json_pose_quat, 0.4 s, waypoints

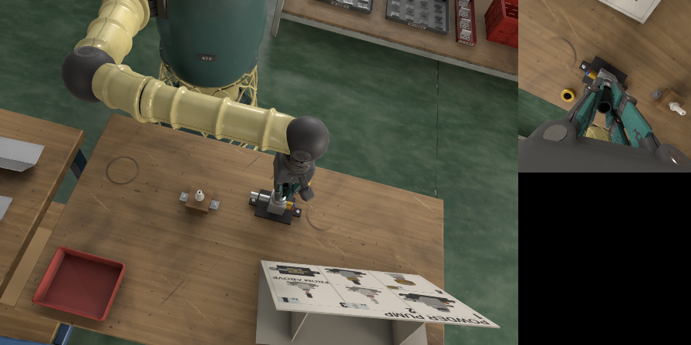R 726 220 123, 0 0 -100, 5 -100 0, 15. Base. Camera 1119 47 964, -45 12 -88, -1 99 14
{"arm": {"position": [0.726, 0.220, 0.123], "rotation": [0.000, -1.000, -0.024, 0.000], "gripper": 0.015}, "base": [0.000, 0.000, 0.000]}

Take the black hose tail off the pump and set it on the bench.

{"arm": {"position": [0.726, 0.222, 0.125], "rotation": [0.001, -1.000, 0.015, 0.000], "gripper": 0.000}, "base": [0.000, 0.000, 0.001]}
